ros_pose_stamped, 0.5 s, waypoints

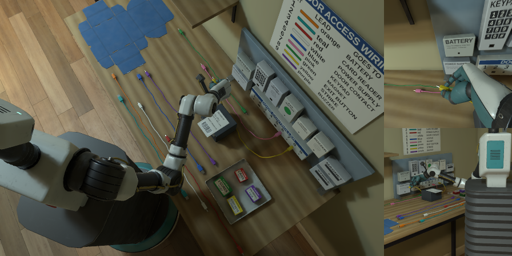R 579 -328 119, 52 45 -73, 67 -74 2, 1, tips 18 35 125, 16 57 126, 6 45 63, -10 42 56, -22 41 51. Base. Camera -32 -498 1216, 32 16 -93, 34 -94 -5
pose: {position: {x: 0.5785, y: -0.3280, z: 0.1187}, orientation: {x: -0.866, y: -0.338, z: -0.347, w: 0.123}}
gripper: {position: 0.0014}
thumb: {thumb_x: 0.0177, thumb_y: 0.0346, thumb_z: 0.1247}
index: {index_x: 0.0158, index_y: 0.0571, index_z: 0.1258}
middle: {middle_x: 0.0063, middle_y: 0.0448, middle_z: 0.0626}
ring: {ring_x: -0.0104, ring_y: 0.0424, ring_z: 0.0559}
little: {little_x: -0.0219, little_y: 0.0413, little_z: 0.0509}
base: {forward: 0.0000, left: 0.0000, turn_left: 0.000}

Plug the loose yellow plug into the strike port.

pose: {position: {x: 0.4799, y: -0.4383, z: 0.1251}, orientation: {x: -0.937, y: -0.147, z: -0.312, w: 0.059}}
gripper: {position: 0.0001}
thumb: {thumb_x: 0.0204, thumb_y: 0.0627, thumb_z: 0.1121}
index: {index_x: 0.0215, index_y: 0.0283, index_z: 0.1116}
middle: {middle_x: 0.0063, middle_y: 0.0443, middle_z: 0.0631}
ring: {ring_x: -0.0107, ring_y: 0.0427, ring_z: 0.0556}
little: {little_x: -0.0215, little_y: 0.0411, little_z: 0.0510}
base: {forward: 0.0001, left: 0.0001, turn_left: 0.000}
